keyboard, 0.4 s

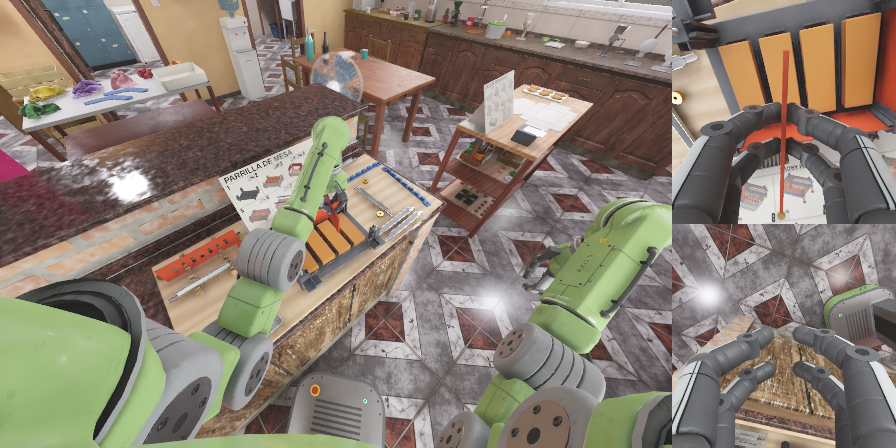R 522 555 245, 0 100 0, -49 0 -87, 16, tips 18 -16 147, 18 16 147, -18 16 147, -18 -16 147. L -18 528 496, -1 100 4, -92 0 -39, 0, tips 18 6 146, 18 -7 146, -18 -7 146, -18 6 146. Base. Camera 1667, 0 78 63, 100 0 0

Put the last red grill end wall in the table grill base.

R> x1 L> d82 f11 w34 k4 q10 l1
